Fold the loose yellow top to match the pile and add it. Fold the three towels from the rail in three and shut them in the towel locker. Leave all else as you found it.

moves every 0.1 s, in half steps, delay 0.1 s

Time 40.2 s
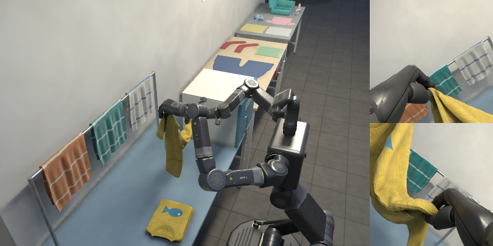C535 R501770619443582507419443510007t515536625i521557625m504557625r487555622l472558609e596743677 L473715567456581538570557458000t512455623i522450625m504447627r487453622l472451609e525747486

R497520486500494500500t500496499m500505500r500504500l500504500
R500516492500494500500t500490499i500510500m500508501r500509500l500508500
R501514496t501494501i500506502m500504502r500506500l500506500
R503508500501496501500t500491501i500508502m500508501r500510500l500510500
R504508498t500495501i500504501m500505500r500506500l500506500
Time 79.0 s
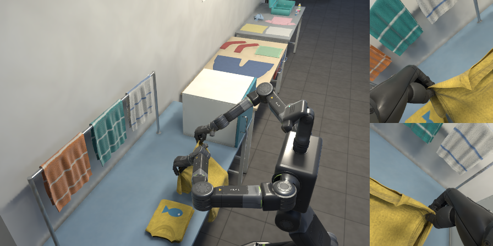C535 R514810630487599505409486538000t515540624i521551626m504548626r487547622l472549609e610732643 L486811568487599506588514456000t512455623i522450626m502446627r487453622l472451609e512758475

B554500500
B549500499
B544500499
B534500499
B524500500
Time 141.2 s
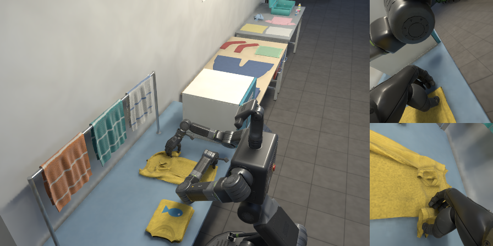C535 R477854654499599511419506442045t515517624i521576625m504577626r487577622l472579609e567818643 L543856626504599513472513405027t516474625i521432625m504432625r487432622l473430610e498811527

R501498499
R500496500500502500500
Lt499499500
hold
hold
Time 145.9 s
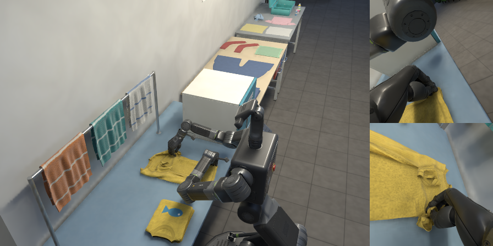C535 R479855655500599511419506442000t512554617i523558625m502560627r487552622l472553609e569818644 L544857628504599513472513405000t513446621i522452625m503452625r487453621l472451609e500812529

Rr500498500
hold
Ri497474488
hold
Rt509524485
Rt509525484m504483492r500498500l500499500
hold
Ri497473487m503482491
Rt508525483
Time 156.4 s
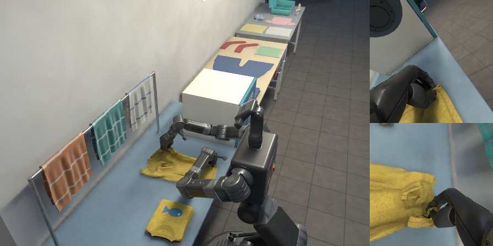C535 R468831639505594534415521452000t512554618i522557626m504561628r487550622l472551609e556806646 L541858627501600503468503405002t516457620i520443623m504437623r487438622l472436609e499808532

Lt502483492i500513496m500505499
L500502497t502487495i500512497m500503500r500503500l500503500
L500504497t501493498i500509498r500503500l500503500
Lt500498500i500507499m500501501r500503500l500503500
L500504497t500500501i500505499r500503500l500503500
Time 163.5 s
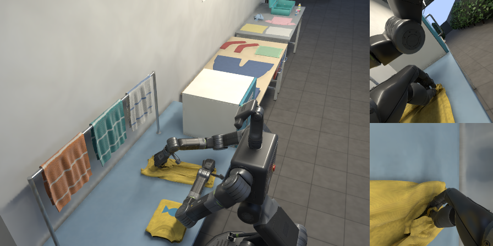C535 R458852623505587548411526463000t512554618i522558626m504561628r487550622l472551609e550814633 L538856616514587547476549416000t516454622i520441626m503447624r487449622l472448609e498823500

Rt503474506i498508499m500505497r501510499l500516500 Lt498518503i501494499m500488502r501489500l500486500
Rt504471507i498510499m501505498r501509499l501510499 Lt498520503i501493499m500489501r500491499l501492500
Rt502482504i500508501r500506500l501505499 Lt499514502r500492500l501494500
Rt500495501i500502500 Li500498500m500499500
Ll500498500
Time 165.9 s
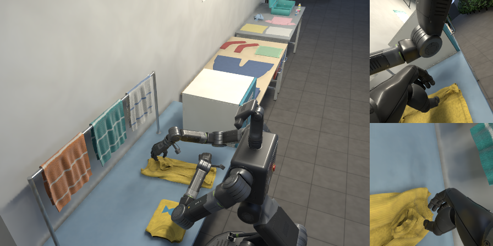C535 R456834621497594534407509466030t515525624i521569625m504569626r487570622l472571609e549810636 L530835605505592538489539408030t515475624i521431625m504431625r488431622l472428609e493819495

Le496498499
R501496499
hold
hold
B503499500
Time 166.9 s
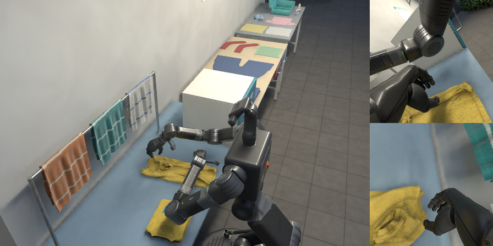C535 R444834631496594533406508466030t515525624i521569625m504569626r487570622l472571609e539810645 L517834614505593537490537408030t515475624i521431625m504431625r488431622l472428609e481818505

R507494496 B514496499
hold
hold
hold
hold
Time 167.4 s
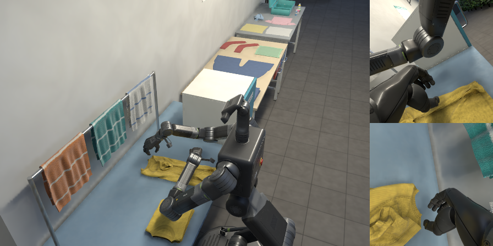C535 R444832632496594533406508466030t515525624i521569625m504569626r487570622l472571609e537811648 L517833615504593538489538408030t515475624i521431625m504431625r488431622l472428609e478818507

hold
hold
hold
hold
hold
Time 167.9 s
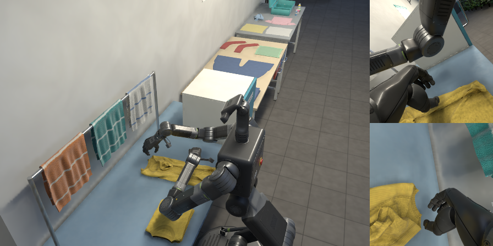C535 R442833633496594533406508466030t515525624i521569625m504569626r487570622l472571609e536810648 L515834616505593537489537408030t515475624i521431625m504431625r488431622l472428609e478818507

hold
R499498504497502500500 L488496486499496499500
R497498509493504502500 L474492473497490500500
R495498514487506502500 L455490452494482500500
R494500519483506503500 L440488441494476500500
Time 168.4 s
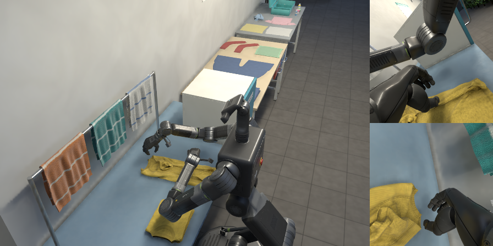C535 R442833635496596529406506468030t515525624i521569625m504569626r487570622l472571609e536811648 L511833612503593536495536407030t515475624i521431625m504431625r488431622l472428609e477818503

R492502523479508505500 L427490434493472499500
R492504526477510504500i500499500m500499500 L419490435490468499500i500501500l500501500
R494504524475510504500 L413492443490468499500
R495504526475510504500 L412492453490468499500
R497506524476510505500 L415494467490468499500
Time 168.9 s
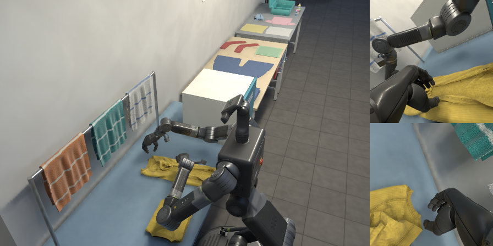C535 R440834639495599512404498474029t515525624i521569625m504569626r487570622l472571609e538811649 L493831598496595530516530406029t515475624i521431625m504431625r488431622l472429609e476815490

R498504523477510504500t500501500r500499500 L419496479490466499500t500499500i500499500
R498504520483510501500 L418498494490468496500i500500501m500501500e486484506
R499504518487508499500 L415500505491468492500e485484516
R499506516491508497500 L410502514493470490500i500501500e484484526
R502506516494508495500 L406508519494470489500e487490532
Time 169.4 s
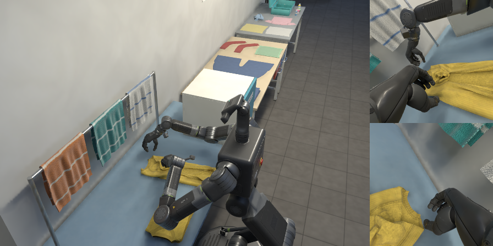C535 R439836644495600497402494483028t515526624i521568625m504569626r487569622l472571609e539812649 L470831596494598520545520413028t515474624i521431626m504432625r488431622l472429609e473811489

R502506516494510495500 L400510524494470489500e487488540
R502506516494508495500 L398514527494470489500
R500508514494508495500 L399514531494470489500
R500510511494508495500 L399520534494470489500
R500512508496508496500 L403520536494470489500
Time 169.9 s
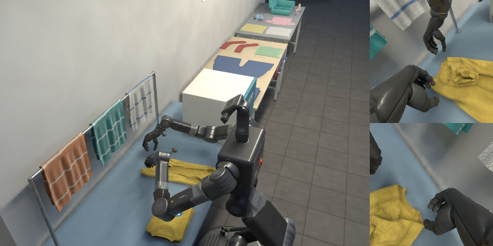C535 R439839648499600492401498489028t515526624i521568625m504569626r487569622l472571609e538811649 L448835602499599514564511424028t515474624i521432625m504432625r488431622l472429609e470808498

R500514506496508496500 L409526535494472489500
R502520504 L425532536494478492500
R501524501 L439538536494484495500
R503524500 L457536531496490496500
R501516499 L471528525497492497500
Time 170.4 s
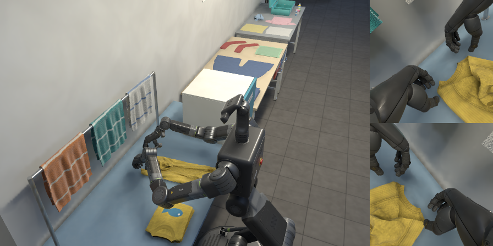C535 R439844649501599490400500493028t515526624i521568625m504569626r487569622l472571609e538811648 L429843610506599509578501437028t515474624i521432625m504432625r488431622l472429609e470805514

R501508499 L485514513
hold
hold
hold
hold
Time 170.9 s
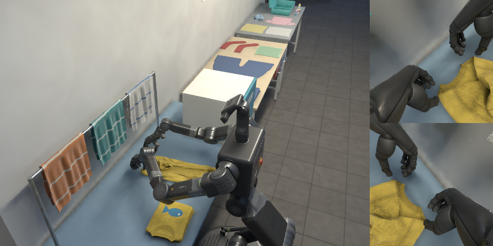C535 R439845649501599490400500493028t515526624i521568625m504569626r487569622l472571609e538812648 L426845613507599508580500440028t515474624i521432625m504432625r488431622l472429609e471804520

R499504499l500499500 L500506500r500501500
R497512500m500499500 L496512502t500499500i500501500l500501500
R494522500i500499500 L494522503m500501500
R494528500 L493528504
R497532500 L497534503
R500532500 L499534501
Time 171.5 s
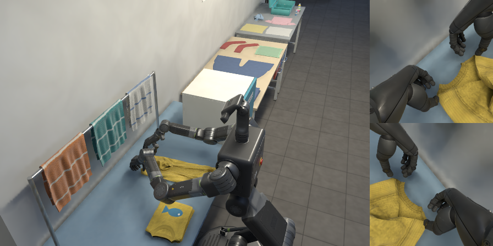C535 R438850649501599490400500493027t515526624i521568625m504568626r487569622l472570609e537812647 L425849613507599508580500439026t515474624i521433625m504432625r488432622l472430609e471805521

R501526499 L501528499
R503520497 L501518499500500503500e501502501
L503510497
Lt500501500
hold
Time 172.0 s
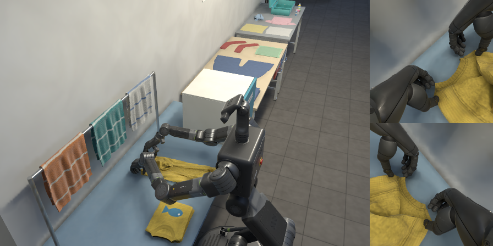C535 R438856649501599490400500493027t515526624i521567625m504568626r487569622l472570609e538814645 L425856614506599508580500439026t515473624i521433625m504433625r488432622l472430609e473807522

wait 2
R501498499
R501500499 L501500499
R501504499 L501504499
R500506497 L501506499
R501506496 L501506499
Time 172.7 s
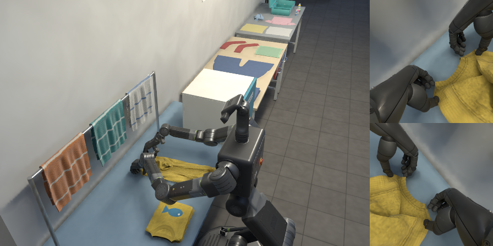C535 R437857649501599490400500493027t515526624i521567625m504568626r487569622l472570609e538814645 L425857614506599508580501439026t515474624i521433625m504433625r488432622l472430609e473807522

Rt500501500
L501506499
hold
L501504499
Rt501501500 Lt500499500
hold
Rt501503500i500498500m500498500r500497500l500497500 Lt500497500i500502500m500502500r500503500l500503500
R503504500t501508498i500497499m500497499r500493500l500494500 L503504497t501493498i500504499r500507500l500506500
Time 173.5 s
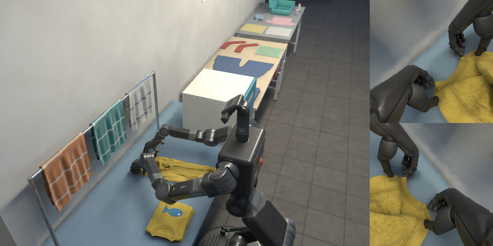C535 R437857649501599490400500493026t515526624i521567625m504568626r487569622l472570609e537814645 L425857614506599508580500439026t515474624i521433625m504433625r488432622l472430609e473807522

Rt500502500i500499500m500497500r500498500l500498500 L503506497t502479494i499511497m500506498l500506500
R506504500t500504499i500498500m500498499r500496500l500496500 L504506496t504466486i499518494m500510496l500504500
Rt502518494i500491498m500495498r500497500l500497500 Lt505464481i499520492m501511495r500502500l500503500
Rt504534485i500482494m500491496r500496500l500496500 L504500496t504475486i500516493m501509497r500503500l500503500
R504502498t505537481i499480492m500489496 L504502496t504482490i500517493m500506499r500504500l500504500
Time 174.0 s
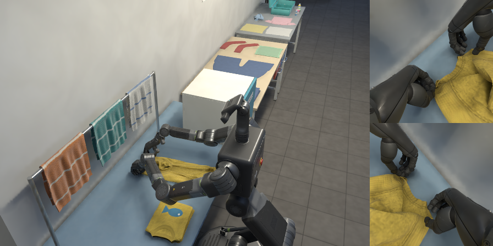C535 R438857649501599490400500493013t516535622i521562625m504563624r487562622l472564609e538814645 L425858614506599508580501439000t516449616i520443623m504443622r488439622l472437609e473808522

R506500497t503524486i499485493m500491497r500497500l500497500 Lt504482490i499518493m500505499r500504500l500504500
R507500498t504519489i499483493r500497500l500497500 L504502496t503483491m500505499r500504500l500504500
Rt504519488i500481492m500494498r500496500l500496500 L506502497t503485492i496516494m500505499r500504500l501504500
R501498499t504520488i500480492m501494498r500496500l500496500 L501498499500500500500t503484491i497517493r500504500l501504500
Rt504520487i498479491m501494498 Li497519492m500506498r500503500
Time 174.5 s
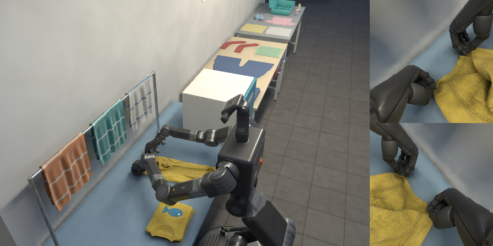C535 R439858649500599490400500493000t516554616i522558624m504553621r487558622l472560609e539815645 L426858613505599508580501439000t516446617i522444624m504447622r488445621l472443609e473808521

Rt504517489i495484493m501494499r500497500l501497500 L499498499t504483490m501506498r500503500l500502500
Rt503510494i496492497m500494499r500497500l501497500 Lt504483490
Ri499490496 Lt504485491i495513494m501506498r500502500l500502500
Rt502475512i501510505m500505503r500504500l500504500 Lt499520508i497492503m500496502r500494500l500495500
Rt502474513m500506503r500505500 Lr500493500
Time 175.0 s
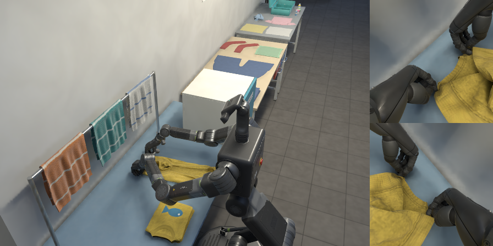C535 R438858649501599490400500493000t513564612i520547621m503552623r487553622l473555609e539815645 L425858613505600508580501439000t516441615i524453621m504448623r488449621l473446609e473808521

R501498499t502474512i501509504m501507503
Rt502475511i500507503r500501500 Lt500519508r500499500
Ri500508503m501508503
Ri500509503m501509503
R500498497i500510503 L501496499m500496502
R499494499i500511503m502510504 L500492500
R499488499t501472510i500516502m502515503r500504500l500504500 L499486499t501523507i499491502m500492501r500496500l500496500
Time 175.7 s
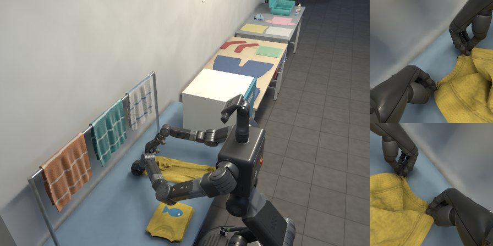C535 R439857649501599490400500493000t514561614i522551624m504553624r487557622l473559609e539815645 L425858613505600508580501439000t514444617i522449623m504448624r488443621l473441609e473808521

R500482497t501472511i499517502m503516503 L499482499m500492501
R500476497501498501500t501471511i500513502m501510502r500504500l500504500 L501478499500502500500t501524508i500490502m500491502r500495500l500495500
R503474497503496503500t501468511m500509502r500505500l500505500 L506474500500506503500t501527509i501487503m500489503r500495500l500495500
R505474494506492505500i500512503m500508502 L510472498499510507500t501526509i500488503m500490503
R510476493507488507500t501464511i501517503m500512502r500507500l500506500 L516474498497514509500t501531509i500484503m500488503r500494500l500494500
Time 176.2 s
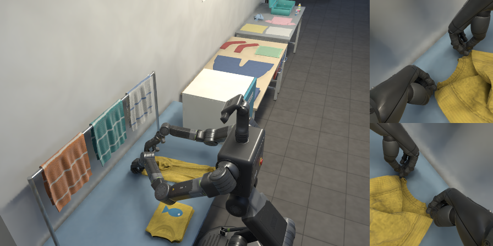C535 R438854649500600490400499492000t514561613i522552622m504556623r487562622l473565609e538814646 L425854614505600508579501438000t514444616i522448623m503445623r488437621l473435609e472807521

R514482491507488507500t500469510i501514504m500509502r500501500l500501500 L520480497497514509500t501523507i499491502m500493502r500499500l500499500
R517488491506490505500t500464510i502520506m500513503r500505500l500505500 L523486496497512509500t500511501i499493500m501493500r500495500l500495500
R517496488504492504500t499464510i503521506m500513503 L525494494499508507500t500506500
R517500488t500477505i500512502 L528500493
R514504491m500503500 L525506494
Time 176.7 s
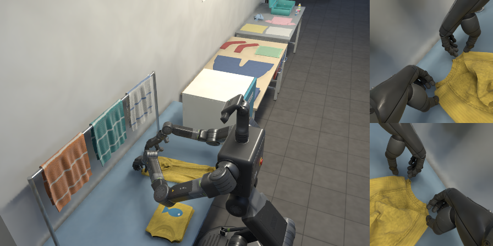C535 R441851648496600496401495484024t514529622i524568627m504568625r487570622l472572609e542816648 L429850613499600506572505431029t515475624i521431625m504431625r488431621l472429610e471807518

R511508494i498500499 L515510495
R506510497t501500500 L508512497
R503516497 L503516497
R501516499t501501501i499500499 L501518499
R503514497 L501516499
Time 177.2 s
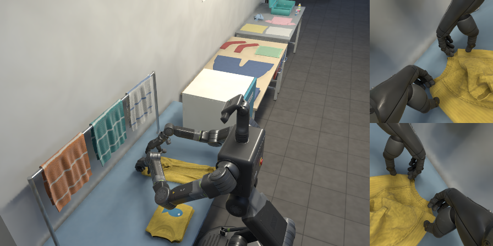C535 R443854646496600496402495483033t514523623i522570626m504570625r487571622l472573609e545818647 L433853612498600506572505431032t515477624i521430625m504430625r488430621l472428610e473810516

R501506499 L501510499
hold
R501498499
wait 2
R501498499 L501498499
R501502499 L501502499
R501504499 L501504499
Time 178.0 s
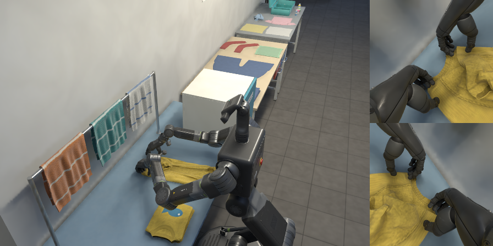C535 R443855646496600496402495483032t515523624i521570625m504570625r487571622l472573609e545819647 L433856612498600506572505431032t515477624i521430625m504430625r488430621l472428610e473810516

R500506497 L501504499
R500504497 L501504499
R501506499 L501504499
R501506499 Lt501500500
Rt501500500
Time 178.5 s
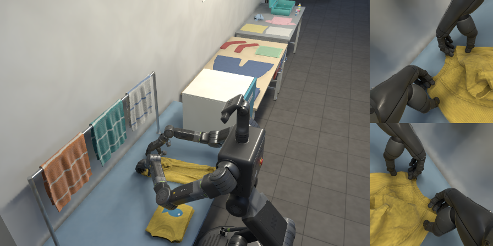C535 R443857646495600496402495483032t514523624i521570625m504570625r487571622l472573609e545819647 L433856612498600506572505430032t515477624i521430625m504430625r488430621l472428610e474811516

hold
hold
Rt501505500i500497500m500499500r500496500l500496500 Lt501496500i500503500m500501500r500504500l500504500
Rt502519496i500490498m500495499r500495500l500495500 L501504499t501485497i500508498m500504499r500506500l500506500
Rt504532489i499483495m500491497r500495500l500495500 Lt502476493i500513497m500507498
Rt503529488i499484495m501490497r500495500l500496500 Lt502479493i500511497m500507498r500504500l500504500
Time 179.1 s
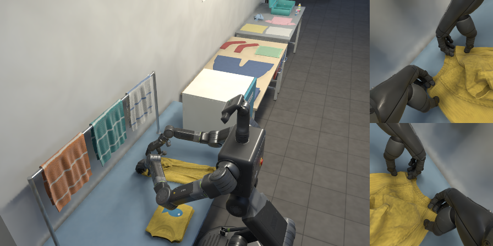C535 R443857646496600496402495483024t515529623i521567625m504569625r487568622l472569609e545819647 L433857612499600506572505430025t515472624i521434625m504431625r488433621l472431610e474811517

Rt501511496i500493498m500494499r500495500l500495500 L501502499t501493498i500504499m500504499r500504500l500504500
R501498499t500500501i500498500m500498500r500496500 Lt499503502i500500501m500501501
R501500499t499496503i500499501m500500501r500496500l500496500 L501502499t499506503i500499501r500503500l500503500
R501504499t499494503m500500501r500496500l500497500 Lt499507503r500502500l500502500
Rt499493503i500500501l500497500 L501504499m500501501r500503500l500503500
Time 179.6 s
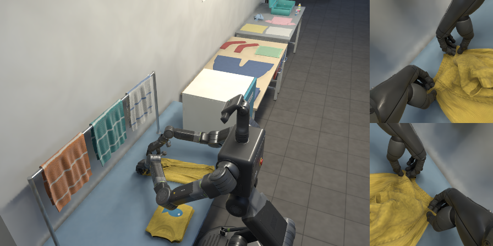C535 R443858646496600496402495483002t517544620i521559624m504561623r487561622l472563609e545819647 L433857613498600506572506431007t516460621i521440624m504436624r488439621l472437610e474811517

Rr500497500l500497500 Lt499505502i500499501
R503506500t499493503i500501501m500500501 L501506499
Lr500501500l500501500
Rt499493503i500502501l500501500 Lt500504501i500499500
Rt498490502i500504500m500503500r500504500l500504500 Lt499506501i500497500m500499500r500496501l500496500
Rt498488502i501506500m500505500r500508500l500508500 Lt499508501i500495500m500497500r500492500l500492500
Rt498487502i501506500m500505501r500509500l500509500 Lt499509502i500495501m500496501r500492500
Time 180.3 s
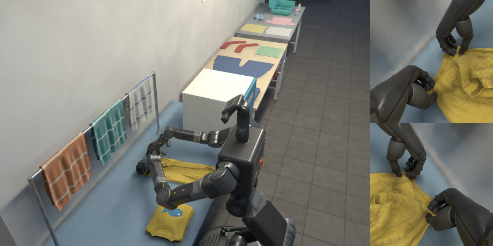C535 R442857646495600496402494483007t516540622i520561625m504562624r487560622l472561609e545819646 L433857613498600507572506431012t516464623i521438625m504437625r488440622l472438610e474811517

R504506498t498486503m500504501 Lt499509502l500495500
Rt499486503 L503506497t499510502i500497501m500497501
Rt499495502i499500500m500499500r500496500l500496500 Lt500505501i500501500m499500500r500501500l500501500
Rt500504499i499496499r500494500l500494500 L501506496t500505501
Rt501512497i500493499m500496499 Lm500502500
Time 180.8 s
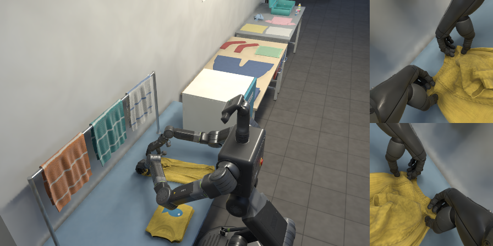C535 R443857646495600496402495483016t515534623i521565625m504565625r487563622l472565609e545819646 L433857613498600506572506430019t515468623i521435626m504434625r488435621l472433610e474811517

R503506500t502515495i500491498m500495498 Lt500500501i500503499m500501500r500504500l500505500
Rt501510497i500494499 Lt501494499i500506499m500502500r500505500
Rt500502500i500498500m500498500r500498500l500498500 Lt501489497i500508498m500503499r500505500
R501502499t500504499i500497499m500498500 Lt502481493i499511497m501505498l501502500
R501504499t500503499r500498500 Lt502481492i499511496m501506498r500502500l500502500
